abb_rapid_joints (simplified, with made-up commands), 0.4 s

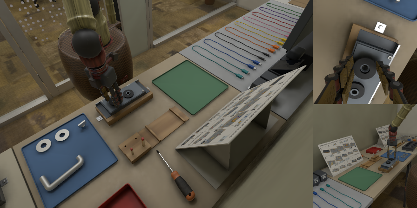R joints 36 -14 58 95 6 45 38, 377 -227 900, -2 11 -99, -98 -18 0, 44. Torso joints 185. Base. Camera 826 -517 1479, -39 50 -77, 80 60 -1
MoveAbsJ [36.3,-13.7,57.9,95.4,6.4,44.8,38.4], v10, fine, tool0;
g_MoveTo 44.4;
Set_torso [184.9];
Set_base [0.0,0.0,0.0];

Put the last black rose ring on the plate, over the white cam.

MoveAbsJ [33.0,-16.8,59.3,98.5,0.1,38.8,46.2], v40, fine, tool0;
g_MoveTo 35.0;
